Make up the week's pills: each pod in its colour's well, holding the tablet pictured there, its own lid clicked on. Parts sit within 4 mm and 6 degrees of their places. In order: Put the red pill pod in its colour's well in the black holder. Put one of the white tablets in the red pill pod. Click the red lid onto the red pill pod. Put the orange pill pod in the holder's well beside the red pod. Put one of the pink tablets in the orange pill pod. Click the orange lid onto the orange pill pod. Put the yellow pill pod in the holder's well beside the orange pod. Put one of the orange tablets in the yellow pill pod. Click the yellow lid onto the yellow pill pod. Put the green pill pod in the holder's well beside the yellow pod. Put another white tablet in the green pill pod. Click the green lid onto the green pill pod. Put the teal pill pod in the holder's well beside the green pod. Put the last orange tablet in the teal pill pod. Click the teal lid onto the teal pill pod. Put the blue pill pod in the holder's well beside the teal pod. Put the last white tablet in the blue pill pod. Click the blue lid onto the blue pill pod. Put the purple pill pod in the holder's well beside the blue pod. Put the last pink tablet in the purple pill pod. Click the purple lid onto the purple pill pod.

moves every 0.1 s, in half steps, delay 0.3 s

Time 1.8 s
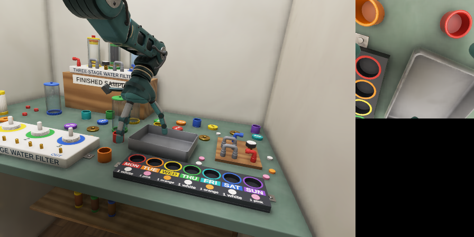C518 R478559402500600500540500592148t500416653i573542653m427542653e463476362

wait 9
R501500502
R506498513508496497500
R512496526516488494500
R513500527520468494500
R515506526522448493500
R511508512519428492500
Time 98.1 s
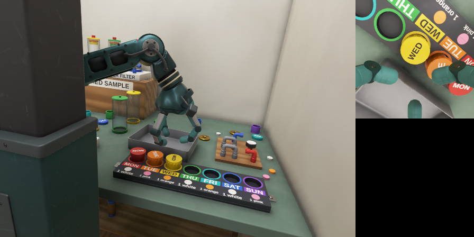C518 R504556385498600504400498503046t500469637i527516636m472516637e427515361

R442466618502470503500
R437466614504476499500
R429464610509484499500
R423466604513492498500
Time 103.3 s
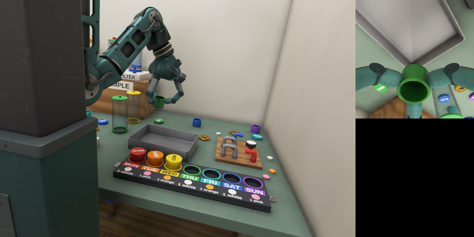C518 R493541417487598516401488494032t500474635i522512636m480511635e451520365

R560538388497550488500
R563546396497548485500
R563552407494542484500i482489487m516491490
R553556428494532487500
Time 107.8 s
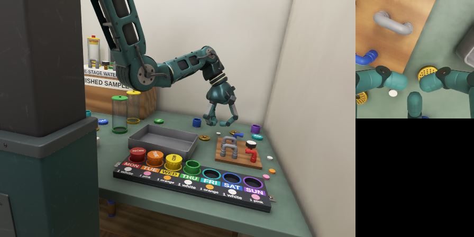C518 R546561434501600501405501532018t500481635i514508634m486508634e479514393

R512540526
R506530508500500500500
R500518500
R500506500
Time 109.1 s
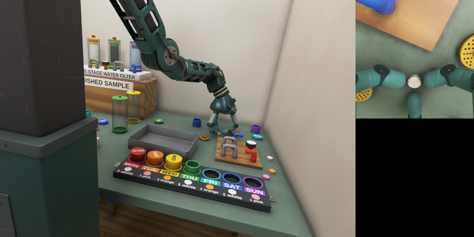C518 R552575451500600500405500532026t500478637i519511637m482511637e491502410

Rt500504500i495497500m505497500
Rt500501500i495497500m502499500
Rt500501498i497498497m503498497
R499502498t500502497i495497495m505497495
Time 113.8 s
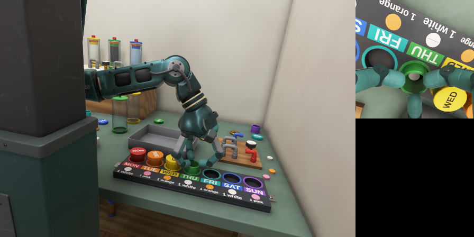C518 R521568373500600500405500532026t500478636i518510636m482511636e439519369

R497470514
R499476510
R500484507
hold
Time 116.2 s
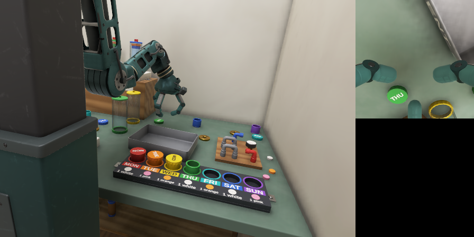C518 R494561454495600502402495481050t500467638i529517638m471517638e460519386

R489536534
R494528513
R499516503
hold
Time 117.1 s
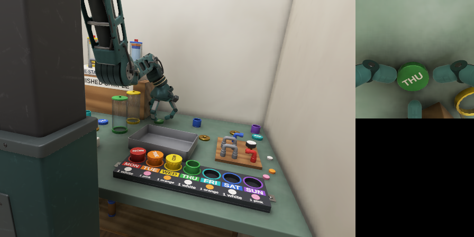C518 R488572471494600503402494480050t500467638i529517638m471517638e461515402

R501518502
R502520499t500503499i497499499m502499499
R502516499t500505499i496497499m504497499
R500510500
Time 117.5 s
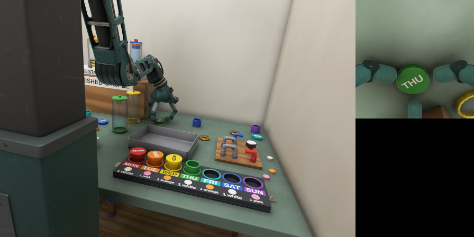C518 R488574471494600503402494480050t500467638i529517638m471517638e461515402

Ri497498499m503498499
Ri495497499m502499499
Rt500499500i494497497m506497497
R499498498t500508496i485492491m516491490
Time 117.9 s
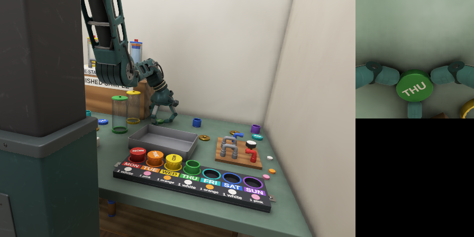C518 R489577472494600503402495480043t500471636i526515637m474515637e462514402

R499486496t500516491i478487483m524486482
R503470491t500518490i477487482m524486482
R511454466m523487483
R520448436500502500500m522487484
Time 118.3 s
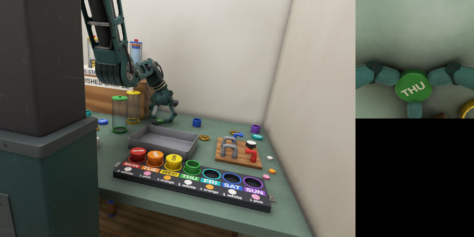C518 R489577471494600503402494480038t500471636i523513636m477513635e461515402

R527452407500506500500m522487484
R534460386500508500500m522486484
R538472376500510500500
R539480375500514500500
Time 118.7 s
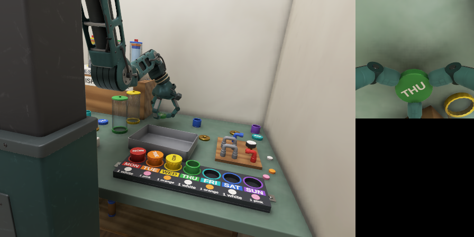C518 R492567462494600503402495482037t500472635i523513635m477513635e461517395

R540488372499518498500
R540492372499522498500
R538498374499526498500
R540502372497530499500
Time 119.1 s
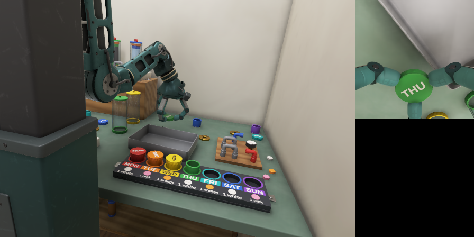C518 R500561435494600505401495491037t500472636i523513635m477513635e458520377

R540504372498534501500
R541506374498538501500
R540508380497540499500
R538512384497538499500i477485482m522486484
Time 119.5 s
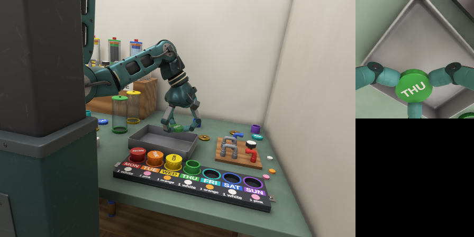C518 R509560408495600506401495511037t500472636i523513635m477513635e448520365

R532514400497532499500i477485482m522486484
R526516420497526499500i477485482m522486484
R518518447497516499500i477485482m522486484
R512518471497508499500i478485482m522486484
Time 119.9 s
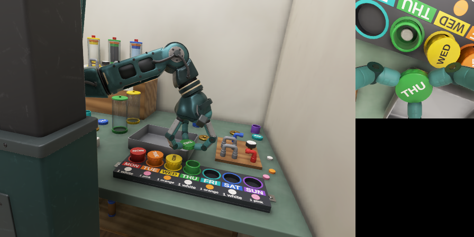C518 R517562382496600507408494538037t500472636i523513635m477513635e441519367

R505512489t500517490i478485482m522486484
Ri478485482m522486485
Ri478485482m522486485
Ri478485482m522486484
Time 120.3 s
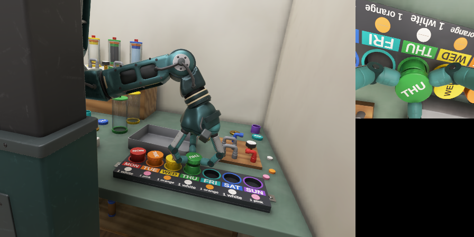C518 R521566373497600507412494548037t500472635i523513635m477513635e442519370

R500502500i478485482m522486484
R500506500i478485482m522485484
R499510503i478485482m521485484
R499512503i478485482m521485484
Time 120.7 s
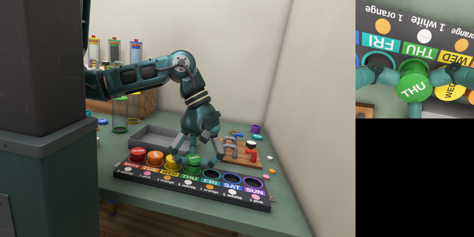C518 R521566373497600506412494548037t500472635i523513635m477513635e442519370

R501514502i478485482m521485484
R500516500i478484482m521485484
R500516500i478484482m521485484
R500518500i478484482m521485484
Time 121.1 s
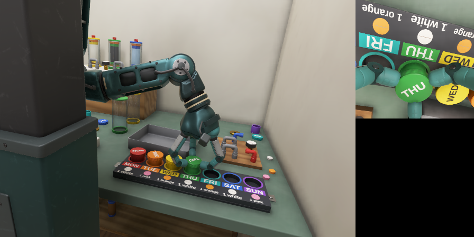C518 R520568373497600506412494548037t500472635i523513635m477513635e442519370

R500526500i478484483m521485485
R498530501t500515493m523487483
R498530501
hold
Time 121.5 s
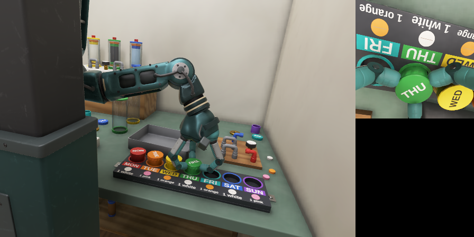C518 R521570373498600506412495548037t500473634i523513634m477513635e442519370

R497522499i478487487m522487486
R499510498
R500496500
R498488501
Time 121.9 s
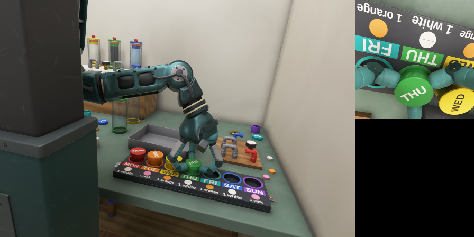C518 R521571373499600506412496548036t500473633i523513632m478513633e441519370

R498484501
R498484501t500517490i478487485m522487484
R498488501
hold
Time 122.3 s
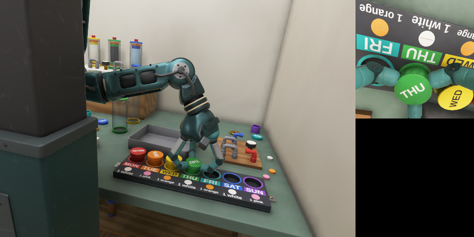C518 R521569373497600506412495548037t500471636i522513634m478513634e442519370

hold
hold
R500506500
R500512500t500513492i483490489m517490489
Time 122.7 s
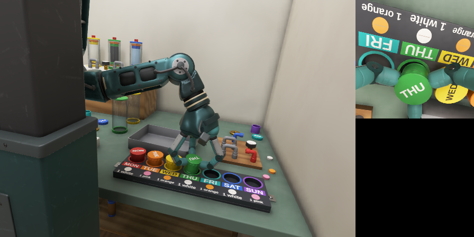C518 R520567373497600506412495548036t500471636i522513634m478513634e442519370

R499512498t500505498i493496497m507496497
R497508499t500499500i499500500m500500501
R498504501t500499500i501500500
Rt500498499m499500499
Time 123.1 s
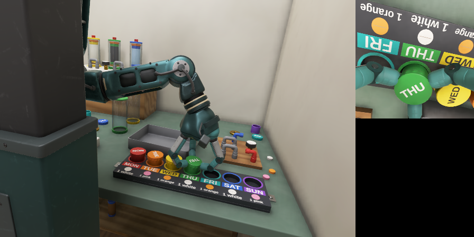C518 R520569373497600506412494548037t500471636i522513634m478513634e442519370

Rt500498500i501501500m499500499
R500498500t500496502i502501501m498501500
R499484503i502501501m498501500
R497466509501496502500t500500499i500500499m500500499
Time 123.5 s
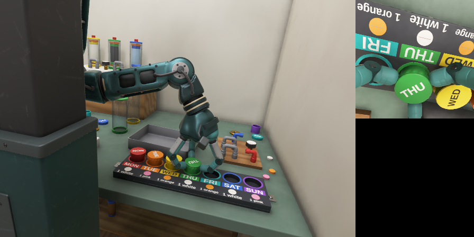C518 R520570373497600506412494548042t500469636i524514635m476514635e441519370

R484452530500482507500t500502499i500500499m499500500
R469446554499466513500i501500500
R447448576498450518500t500502500i502501501m499501501
R430454590497436521500t500501500m499501501
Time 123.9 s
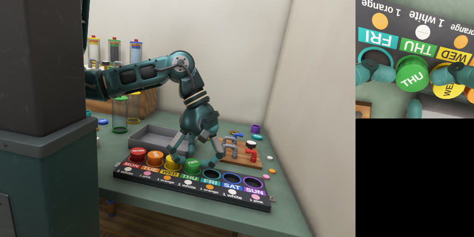C518 R519565375496600506411493545045t500466637i525515635m475515635e442519370

R419458595497424521500i501501501m499501501
R413458594497418517500
R411454590496416512500
R410452589497414507500
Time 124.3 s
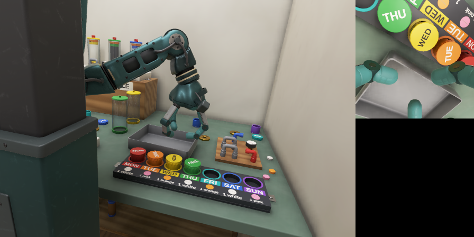C518 R507554391482598499402482507045t500469636i527515635m474515636e444520367

R410456589501416502500
R408460590504422499500
R406466589508430497500
R403472589509440496500
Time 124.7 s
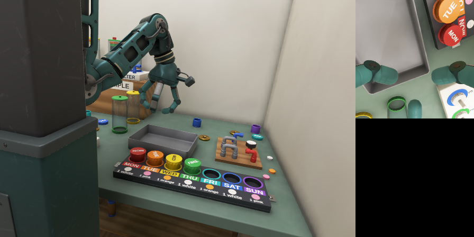C518 R487544410482597483417476449046t500469636i527516636m473515636e450520365

R397480583511450498500
R391486578509458499500
R387496573509468499500
R385506569510476501500
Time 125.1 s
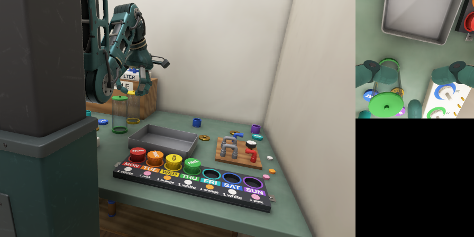C518 R467537429495598481451482415046t500469636i527516636m473515636e455520373

R386516571510482501500
R389524572510486501500
R393534571513488501500
R398548568514490503500
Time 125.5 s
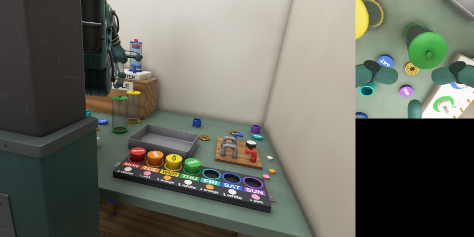C518 R443537444501599487472488405046t500469636i527516636m473515636e452519384

R410568560514492503500
R426582547512492504500
R451584528509494503500
R474580512507496503500
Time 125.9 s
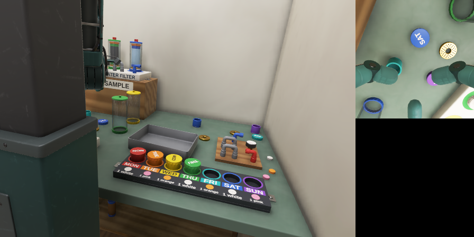C518 R421546458502600495480495402046t500469636i527516636m473515636e445517392

R489562502
R497542499
R500522500501500502500
hold
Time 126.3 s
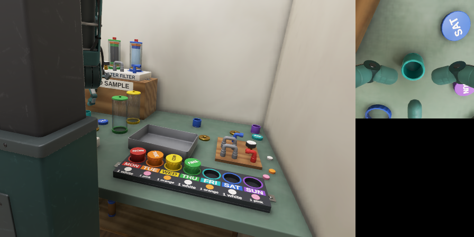C518 R411563463501600499485500401046t500469636i527516636m473515636e443517391

hold
hold
R501508502
R501518502
R501524502
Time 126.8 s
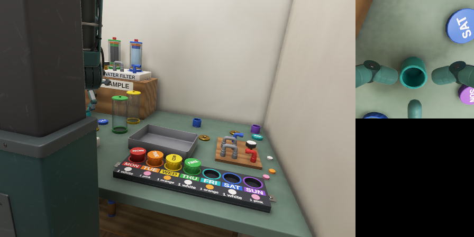C518 R411567463500600500485500401046t500469636i527516636m473515636e443517390

R502524499t500502500i498499500m502499500
R500516500t500504500i496498500m504498500
R500510500
Rt500505500i496498500m504498500
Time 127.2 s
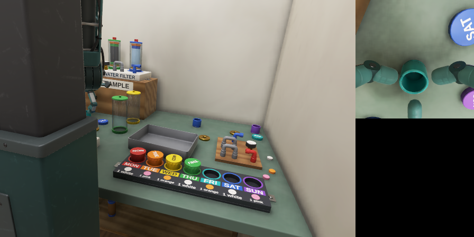C518 R411570464500600500485500401046t500469636i527516636m473515636e443517390

Rt500504500i496498500m504498500
R500498500i496498500m504498500
R500492500t500500499i497498499m503498499
R501478502t500506496i490494494m510494494
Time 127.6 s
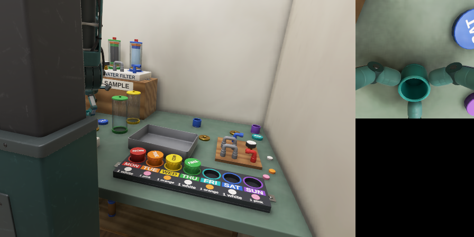C518 R411572464500600500485500401037t500473636i523514636m477513636e444518390

R502462503t500511492i484491488m516491488
R510436501498502501500t500513492i483490487m517490487
R523414494497502499500t500512493i483490488
R544404480496504501500t500512494m517490489
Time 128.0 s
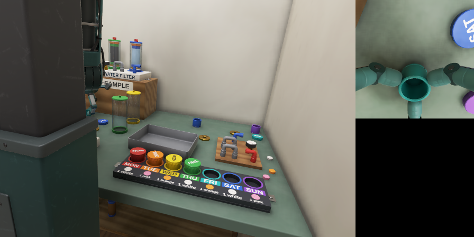C518 R411570464500600500485500401034t500474636i522512636m479512636e444517390

R569406466491504501500
R591418456489506502500
R606432453492508503500
R613444453495512503500
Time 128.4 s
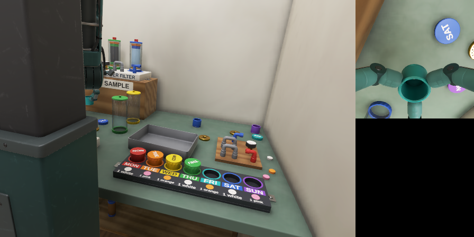C518 R416553462499600499483499401032t500475635i521512635m479512635e444517391

R617452456496516501500
R620464453496522501500
R620474449496528501500
R619490440494534499500
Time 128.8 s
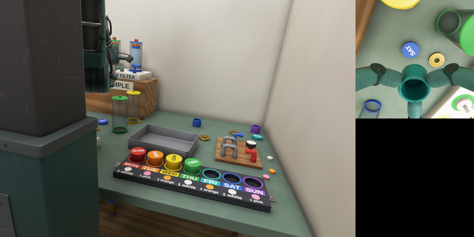C518 R438538453496600494477494403032t500475635i521512635m479512635e451519388

R616504432490540499500
R609518422487544502500
R600530416485548503500
R593538409487552502500
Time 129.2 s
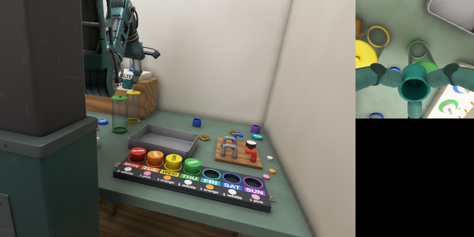C518 R463532442494600493458491410032t500475635i521512635m479512635e456520383

R591540406487556502500
R588542405488558501500
R588544408491558497500
R587544406492560491500
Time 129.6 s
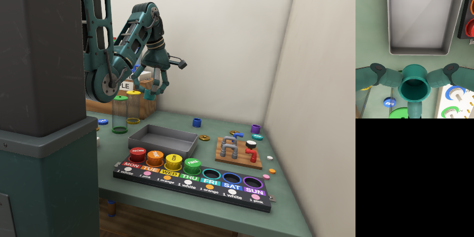C518 R485537424487598487430482431032t500475635i521512635m479512635e457520375

R590542404495562489500
R589540402498564487500
R586538402501564483500
R582538402501562480500
